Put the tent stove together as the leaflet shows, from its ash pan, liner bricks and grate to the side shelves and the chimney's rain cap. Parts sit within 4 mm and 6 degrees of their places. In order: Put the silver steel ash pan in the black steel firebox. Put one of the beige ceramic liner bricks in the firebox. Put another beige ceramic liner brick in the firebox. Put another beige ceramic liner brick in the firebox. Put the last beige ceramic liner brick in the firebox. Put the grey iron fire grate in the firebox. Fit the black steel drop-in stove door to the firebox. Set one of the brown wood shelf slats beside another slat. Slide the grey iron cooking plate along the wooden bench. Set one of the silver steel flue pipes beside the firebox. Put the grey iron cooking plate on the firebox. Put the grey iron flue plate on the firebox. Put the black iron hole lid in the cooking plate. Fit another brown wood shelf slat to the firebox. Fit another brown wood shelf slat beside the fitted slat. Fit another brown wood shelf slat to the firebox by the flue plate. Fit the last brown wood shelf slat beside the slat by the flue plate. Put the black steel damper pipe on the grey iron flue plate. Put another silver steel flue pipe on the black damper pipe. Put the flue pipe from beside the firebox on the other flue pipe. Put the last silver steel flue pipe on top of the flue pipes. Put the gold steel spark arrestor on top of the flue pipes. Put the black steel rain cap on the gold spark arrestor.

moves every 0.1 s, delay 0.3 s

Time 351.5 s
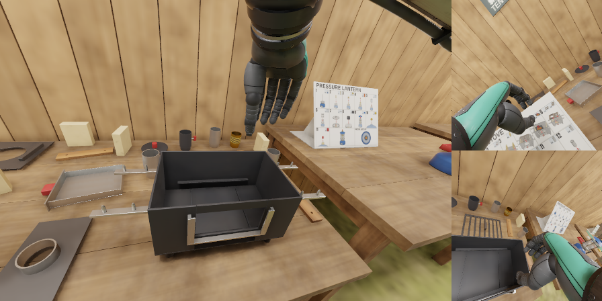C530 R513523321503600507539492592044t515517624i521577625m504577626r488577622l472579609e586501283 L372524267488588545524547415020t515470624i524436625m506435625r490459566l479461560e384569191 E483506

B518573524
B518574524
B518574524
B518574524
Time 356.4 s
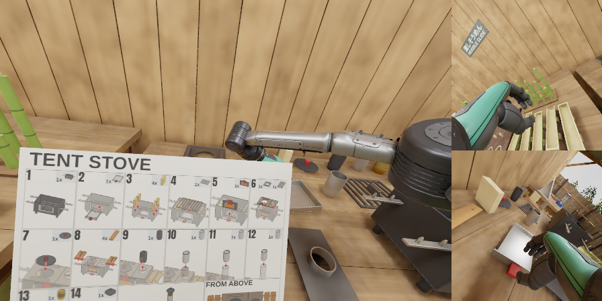C530 R544585356519598503597481516044t515517624i521577625m504577626r488577622l472579609e572522296 L371524267488588545524547415020t515470624i524436625m506435625r490459566l479461560e381569191 E483506

hold
R501510500
R502520501
R502526501
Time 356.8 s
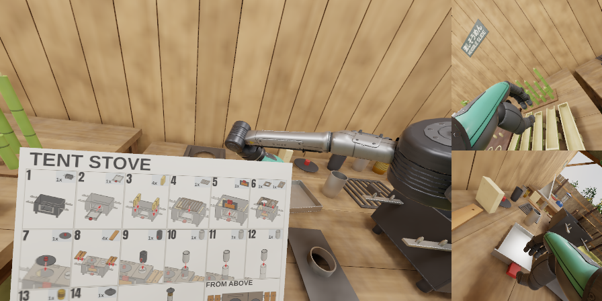C530 R544585356519598503597481516044t515517624i521577625m504577626r488577622l472579609e572521296 L371524267488588545524547415020t515470624i524436625m506435625r490459566l479461560e381569191 E483506

R501525500
R500520499
R500514499
R500507500
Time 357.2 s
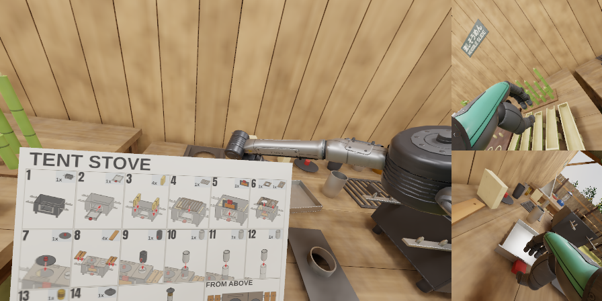C530 R544593356519598503597481516044t515517624i521577625m504577626r488577622l472579609e571524297 L371524267488588545524547415020t515470624i524436625m506435625r490459566l479461560e381569190 E483506

hold
hold
hold
R500501499
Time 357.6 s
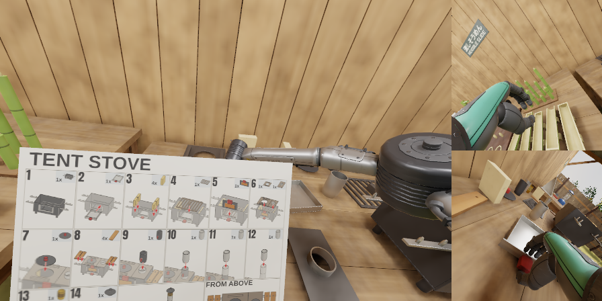C530 R544598356519598503597481516044t515517624i521577625m504577626r488577622l472579609e570528298 L371524267488588545524547415020t515470624i524436625m506435625r490459566l479461560e381569191 E483506

R500503499
R500505499499500500500
R500499500500500500500
Rt499498501
R500499500500500499500t499497501
Rt499499500
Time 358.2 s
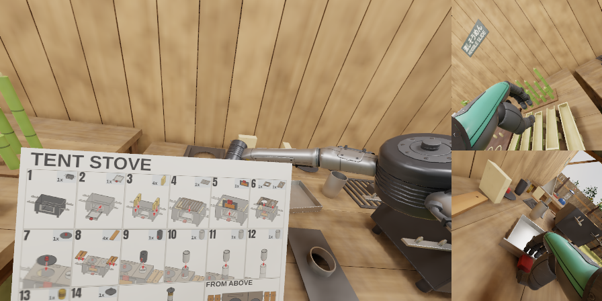C530 R544599356518598503597481516043t516519624i521577625m504577626r488577622l472579609e570528298 L371524267488588545524547415020t515470624i524436625m506435625r490459566l479461560e381570191 E483506

Rt500499500
hold
Rt500504500i500496500m500494499r500495500l500495500
Rt500505500i500495500
